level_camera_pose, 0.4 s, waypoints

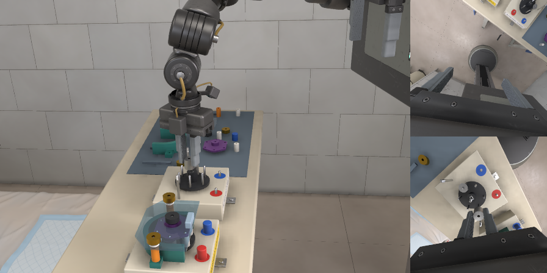R -58 498 965, 0 100 0, 86 0 -51, 22. L 283 221 852, 0 100 0, -18 0 98, 110. Base. Camera 623, -2 42 91, 100 4 0
R486624491500600500586500449022 L571555463500600500482500598110 B500500500

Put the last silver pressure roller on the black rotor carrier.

R485628491500600500586500449000
